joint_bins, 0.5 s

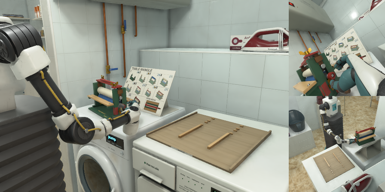R joints 15 12 74 115 -38 -36, 587 -110 937, 38 91 -14, 86 -30 41, 40, tips 15 19 124, 24 74 125, 6 74 125, -10 40 65, -22 39 59. Torso joints 415. Base. Camera -321 -832 1306, 81 53 -26, 54 -84 -2

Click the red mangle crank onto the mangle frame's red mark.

94 158 214 88 155 212 107 128 128 128 128 128 128 128 128 128 128 128 129 128 128 128 128 128 128 128
